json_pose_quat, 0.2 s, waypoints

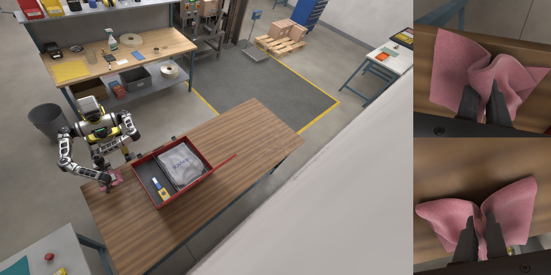R 505 -66 52, -27 -1 -96, 4 -100 0, 11. L 416 -69 51, 26 1 -97, -5 100 0, 10. Base. Camera 1281 107 1512, -45 39 -80, 51 85 13
{"right": {"position": [0.505, -0.066, 0.052], "rotation": [0.002, 0.991, 0.022, -0.134], "gripper": 0.011}, "left": {"position": [0.416, -0.069, 0.051], "rotation": [0.132, -0.024, 0.991, 0.002], "gripper": 0.010}, "base": [0.000, 0.000, 0.000]}

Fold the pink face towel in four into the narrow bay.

{"right": {"position": [0.506, -0.065, 0.075], "rotation": [0.002, 0.991, 0.022, -0.129], "gripper": 0.006}, "left": {"position": [0.416, -0.069, 0.074], "rotation": [0.132, -0.027, 0.991, 0.005], "gripper": 0.005}}
